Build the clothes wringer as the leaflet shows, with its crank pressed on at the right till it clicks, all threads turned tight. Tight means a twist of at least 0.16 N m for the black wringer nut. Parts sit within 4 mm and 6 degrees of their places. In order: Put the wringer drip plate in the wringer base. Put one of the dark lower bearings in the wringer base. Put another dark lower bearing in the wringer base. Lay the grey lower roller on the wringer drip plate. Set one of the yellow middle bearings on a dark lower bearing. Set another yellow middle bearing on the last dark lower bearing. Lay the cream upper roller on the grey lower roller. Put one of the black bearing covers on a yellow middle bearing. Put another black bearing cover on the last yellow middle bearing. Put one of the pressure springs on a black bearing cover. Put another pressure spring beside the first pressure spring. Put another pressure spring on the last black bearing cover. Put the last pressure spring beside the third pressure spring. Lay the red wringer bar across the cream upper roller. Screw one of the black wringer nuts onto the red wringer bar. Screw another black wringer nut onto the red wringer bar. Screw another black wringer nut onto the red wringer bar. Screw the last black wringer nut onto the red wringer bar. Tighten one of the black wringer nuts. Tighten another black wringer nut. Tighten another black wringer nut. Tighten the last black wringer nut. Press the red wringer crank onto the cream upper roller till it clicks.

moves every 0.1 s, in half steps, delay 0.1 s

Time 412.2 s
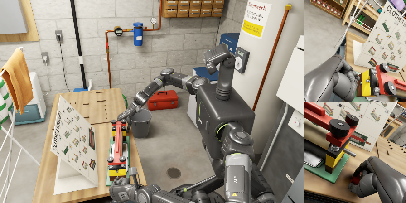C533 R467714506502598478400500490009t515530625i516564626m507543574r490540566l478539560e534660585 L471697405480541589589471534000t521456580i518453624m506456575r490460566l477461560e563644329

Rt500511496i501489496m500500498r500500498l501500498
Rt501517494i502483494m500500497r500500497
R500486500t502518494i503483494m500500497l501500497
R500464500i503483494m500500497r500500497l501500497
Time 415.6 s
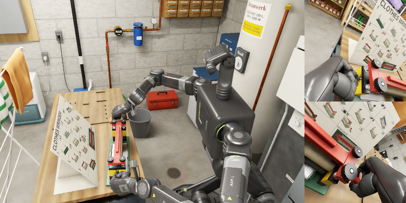C533 R461697502498599517400499493005t515533624i516562625m507545563r490543556l478541551e515654570 L471697413479542589590472534000t521456580i518453624m506456575r490460566l477461560e560650330

R503498498
R504498495 Li499497501
R505498492 Li500499500
R502498492 Li500501500
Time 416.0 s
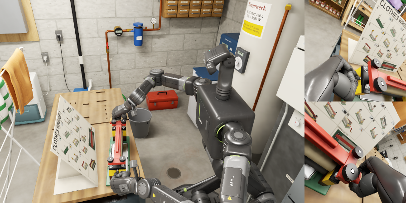C533 R461697501498599516400499493005t517533624i516562625m507545563r490543556l478541551e515655570 L471697413479541589590472534000t521456580i517451625m506456575r490460566l477461560e560650330

R502498492497500499500
R503498493496500500500 Li500499500
R502498496493500500500 Li500501500
R502496496490500499500
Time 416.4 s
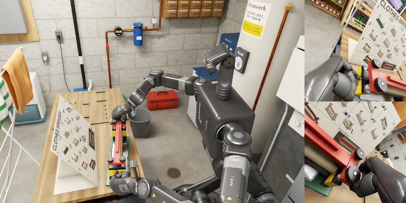C533 R462697499498599514400499493005t517533624i516562625m507545563r490543556l478541551e514655569 L471697413479542589590472534000t521456580i517451625m506456575r490460566l477461560e560650330

R502496496488500500500 Li500498501
R502496496486500499500 Li500501500
R502496499484500500500
R502496499483500499500
